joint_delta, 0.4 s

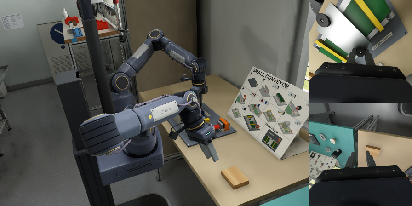R joints -52 -47 -54 140 -81 76 18, 257 -412 187, 28 -32 -91, -12 93 -36, 32. L joints 14 57 54 100 114 -73 -163, 449 55 111, 0 1 -100, 77 63 0, 26. Torso joints 577. Base. Camera -95 -1020 789, 24 85 -47, 94 -32 -11

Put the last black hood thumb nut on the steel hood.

L500504501497502500493510 B500500500
